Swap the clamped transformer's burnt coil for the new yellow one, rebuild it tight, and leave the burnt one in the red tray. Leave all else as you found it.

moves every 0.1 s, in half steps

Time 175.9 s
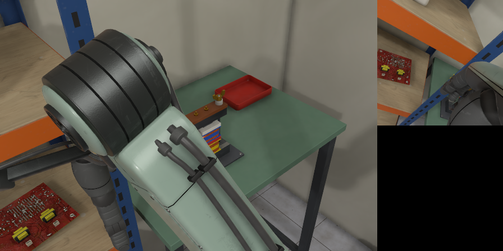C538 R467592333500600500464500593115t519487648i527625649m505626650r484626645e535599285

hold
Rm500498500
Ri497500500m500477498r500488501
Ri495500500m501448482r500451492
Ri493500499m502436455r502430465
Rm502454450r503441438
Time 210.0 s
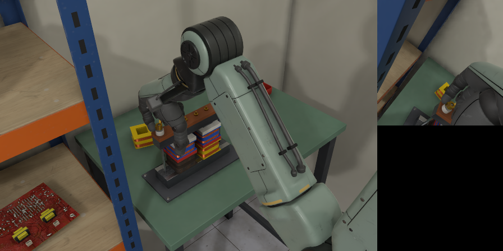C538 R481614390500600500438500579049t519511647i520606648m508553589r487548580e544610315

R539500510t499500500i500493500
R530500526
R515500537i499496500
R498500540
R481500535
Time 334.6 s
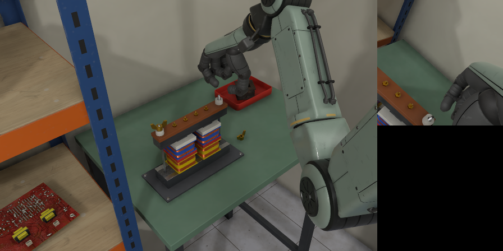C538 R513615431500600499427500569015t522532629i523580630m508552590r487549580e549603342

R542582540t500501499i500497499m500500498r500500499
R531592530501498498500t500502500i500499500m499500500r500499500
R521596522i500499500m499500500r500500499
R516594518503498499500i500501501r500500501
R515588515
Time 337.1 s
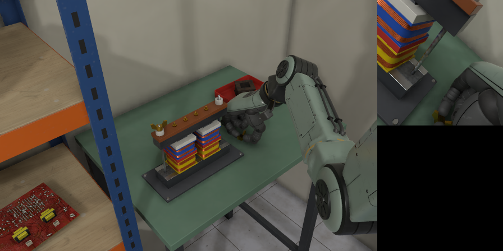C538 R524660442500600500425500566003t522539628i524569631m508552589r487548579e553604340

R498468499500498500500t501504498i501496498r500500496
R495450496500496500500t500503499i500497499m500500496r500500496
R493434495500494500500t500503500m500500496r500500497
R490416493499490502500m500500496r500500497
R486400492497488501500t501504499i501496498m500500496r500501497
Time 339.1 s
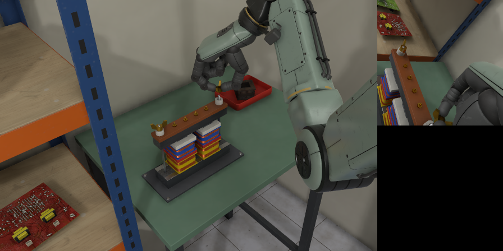C538 R509614431500600500402500520001t522541628i524568631m508554576r487551567e548597354

R502510501
R500512500
R500510500
R500508500
R500508500
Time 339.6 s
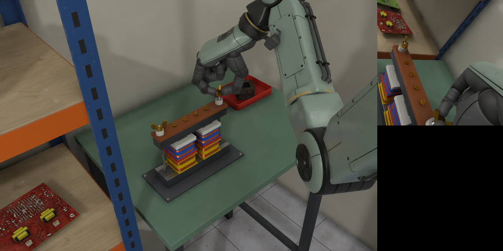C538 R509617431500600500402500520001t522541628i524568631m508554576r487551567e548598353

R500510500
R500510500
hold
hold
hold
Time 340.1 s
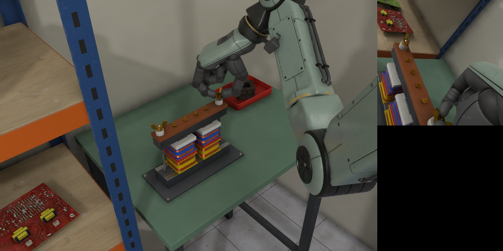C538 R509619431500600500402500520001t522541628i524568631m508554576r487551567e548598352

R501500498t501503499i501497498
R501502498t500499500i500499500
R500500500i500501500
Rt500499500
Rt500499500i500501500
R500502500t500499500
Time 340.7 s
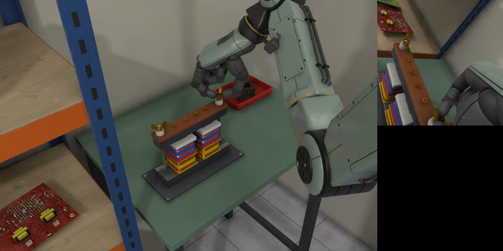C538 R509619431500600500402500520004t522539628i524570632m508554576r487551567e548598352

R500500500t500495500i499505499m500500501r500500501
R500498500t500492500i499512498m500499506r500498506
R500492500t500490500i498513499m500498509r500499506
R500488500t500490500i499511500m500498509r500499507
R500484500t499489503i499509500m500500507r500499506
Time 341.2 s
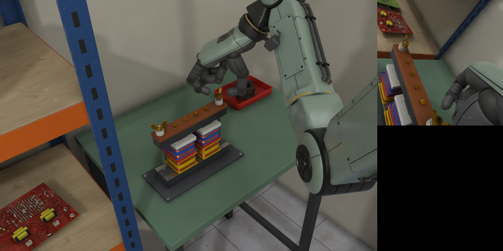C538 R509617431500600500402500520022t522527628i523585630m508552586r487550575e548598353

R501484498t497489509i498509505r500499505
R501484498t496489515i498507509m499501503r500499503
R501484498t499491515i498510515
R501486494500508500500t501494510i499507512m500500501r500500501
R501490492500516500500t501498504
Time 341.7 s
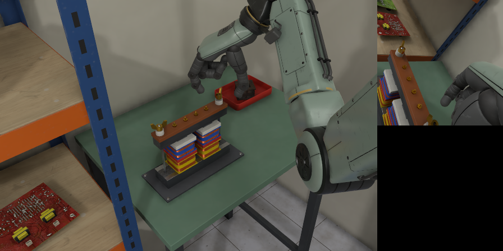C538 R509613430500600501403500524045t520512647i520600647m508553590r487548579e548597353

R502494490500526500500i500502503
R503496488500532500500t500502499i500501501
R503496488500534500500t500499500
R502498486500534500500
R503498484500534500500
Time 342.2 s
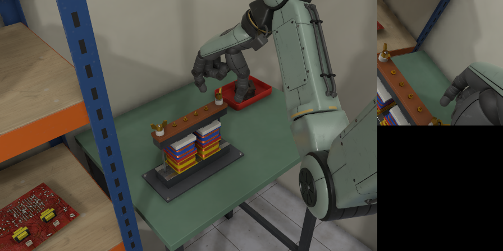C538 R510612426500600500415500553046t520512648i520601648m508553590r487549580e548602345

R504498484500534500500
R504498486500534500500
R504500486500534500500
R503502488500530500500
R502504490500522500500
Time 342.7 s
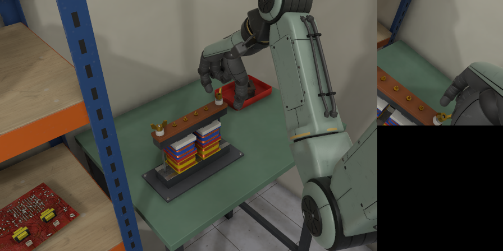C538 R511612423500600500435500576046t520511648i520601648m508553590r487549580e548606336

R501508494500512500500
R503512499
R514508513
R530502521
R538500512
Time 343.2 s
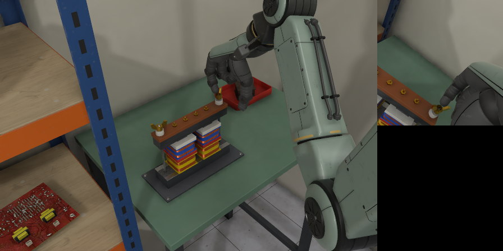C538 R515613425500600500438500578046t520511648i520601648m508553590r487549580e548606335

R540502498
R533502479
R521500466i499496500
R504500460
R486500461i500494500
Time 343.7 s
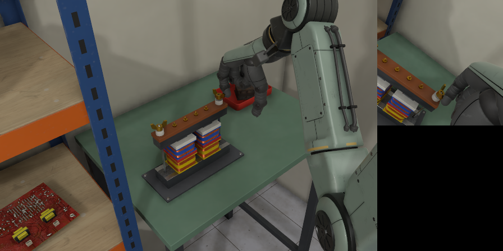C538 R520614418499600501438499579047t520511648i518602648m508553590r487549580e551608330

R469500476t499500500
R460502492
R461502510i502499501
R469500526t499500500
R486500538i502503501
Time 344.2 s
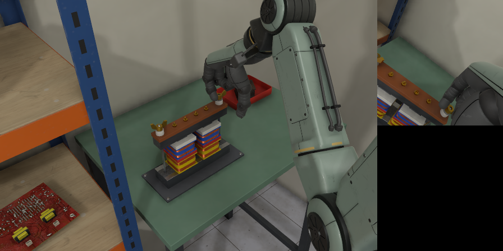C538 R512614419500600500438500578043t519511648i520595649m508553590r487549580e548608330

R502502540t501500500i501505500
R507500525i500506500
Ri498506499
R503500503i498506499
Ri498505499
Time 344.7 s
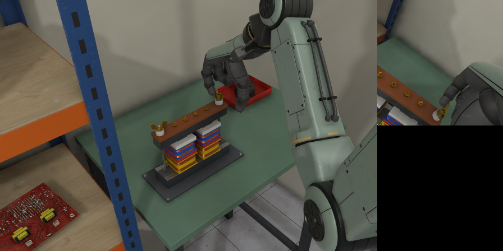C538 R512614424500600500437500578046t520511648i521601648m508553590r487549580e548606334

Ri498504500
R507500503
R522500509
R535500509i498500500
R541500496
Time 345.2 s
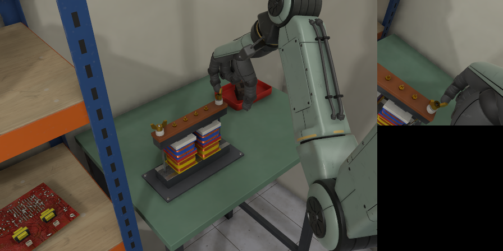C538 R517614425500600500437499578048t520511648i519605648m508553590r487549580e549606335

R535500478i499497500
R520500463t499500500i499495500
R500500459i500494500
R482500466t498500500i501493500
R468502478i502494500
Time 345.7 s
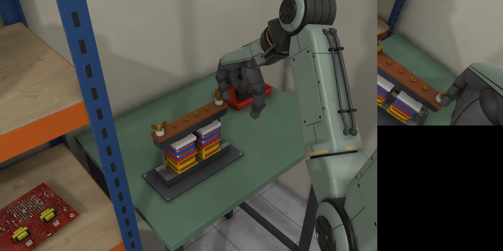C538 R518614417500600501438499579046t518511648i518600648m508553590r487549580e551608328

R459502494
R462500512
R472500530i501501500
R488502538i501503500
R508502538i501505500
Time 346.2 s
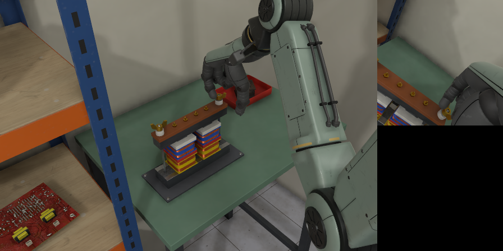C538 R512614422500600500438500578043t518511648i521595648m508553590r487549580e548607332

R523500532t502500500i500507500
R538500518i499507500
R545502502i498504500
R539500480i498501500
R526500465i498497501
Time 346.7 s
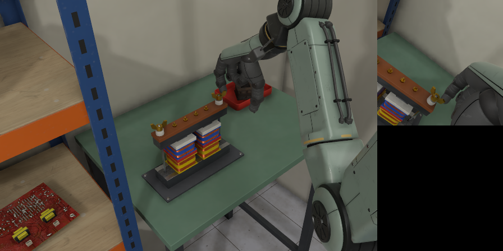C538 R520614422499600500438499578049t520512648i519607648m508553590r487549580e551607333

R506500459i498495501
R485500463i500493501
R468500473t499500500i501492500
R461502490t500499500
R460502511t500499500i502497500
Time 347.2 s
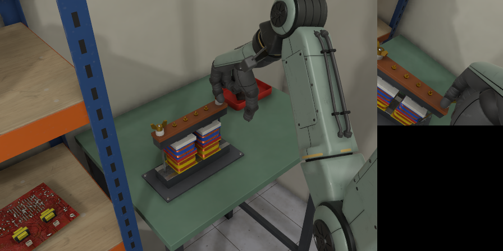C538 R515614416500600500438499579044t519511648i518597648m508553590r487549580e550608327

R469502526t501500500
R486500538t498500500i501503500
R503500538t499500500
R523500534t500501500i500507500
R537502520t501500500i499507500
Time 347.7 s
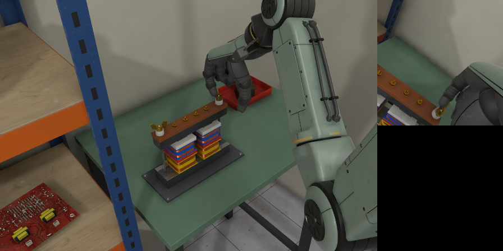C538 R514614424500600500437500578046t519511648i521600649m508553590r487549580e548606334

R544502504i498505499
R539500484
R529500469i498497500
R508500460i499495500
R486500461i500493501
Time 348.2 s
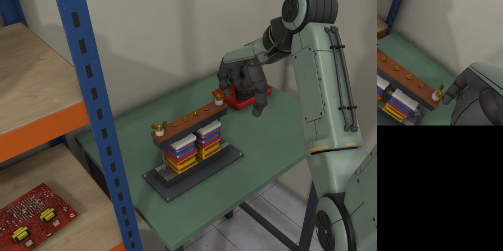C538 R520614419499600501438499579049t519511648i518605648m508553590r487549580e551608330

R470500472t499500500i502493501
R462502488t498500500i502494501
R460502507i502497500
R468502523
R483500534i501502500
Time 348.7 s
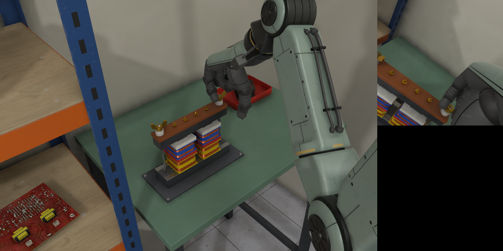C538 R512614419500600500438500578043t518511648i520594648m508553590r487549580e549608329

R500500537t501500500i500505500
R515500532i500507500
R523500523t502500500i499508500
R529500514i498507500
R530502506i497505500
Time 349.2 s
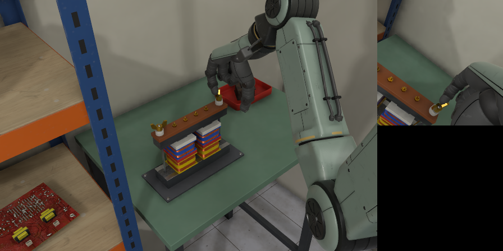C538 R515614425499600500437500578048t519511648i521604648m508553590r487549580e549606335

R527502498
R523500492i497497500
R517500490i498495500
R513500490i498492500
R508500491t498500500i499491500
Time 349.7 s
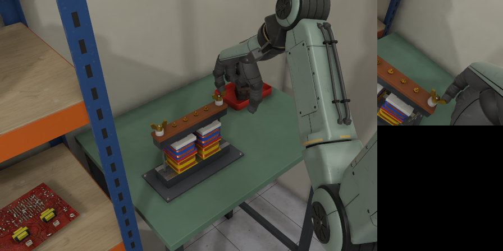C538 R519615423499600500437499578050t520511648i519608648m508553590r487549580e550607333

Ri500489500
Ri501488500
Ri501487500
Ri501486500
Ri501485500
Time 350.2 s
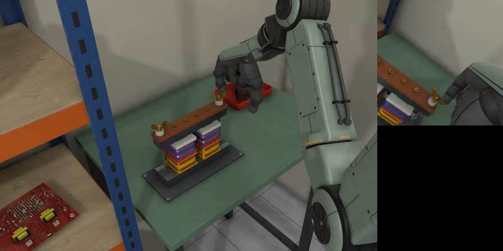C538 R519615423500600500438499578049t518511648i518606648m508553590r487549580e550607333

R503500499i501485500
R497500507i502485499
R493496512i502486499
R491492511i502489499
R492484508
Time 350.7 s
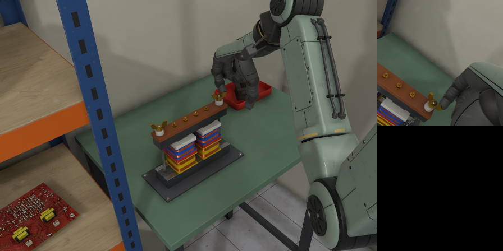C538 R517614426500600500438500578042t518511648i520593648m508553590r487549580e550606335

R494474504i501497500
R498466504t501500500i500500501
R502464505i499506501
R510462507t501500500i499508501
R515454511t501500500i500507500
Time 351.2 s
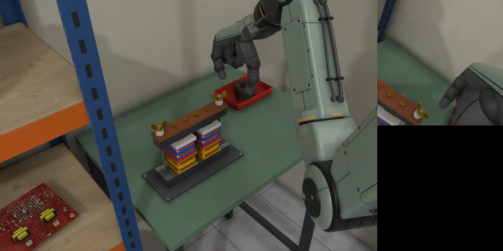C538 R518604427500600500438499578045t519511648i519597649m508553590r487549580e549603341

R517452511i500505500
R515458511
R510474507
R506490502
hold
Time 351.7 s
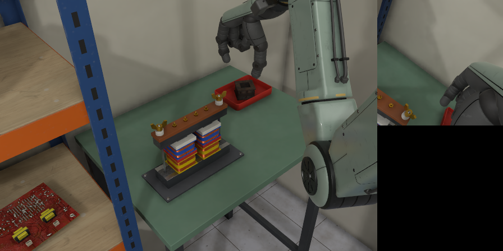C538 R521596429500600500438500578046t519511648i520601649m508553590r487549580e550600349

hold
hold
hold
hold
hold
